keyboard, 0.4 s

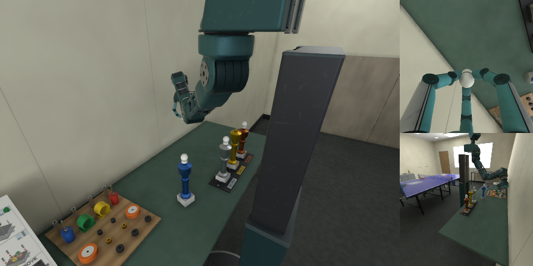R -101 443 1064, 1 100 1, -9 1 -100, 22, tips 0 -19 152, 18 10 151, -17 10 151. Base. Camera 697, 0 47 88, 100 -1 0

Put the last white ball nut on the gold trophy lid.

> r35 s1 x15 thumb 0 1 -1 middle 1 1 0
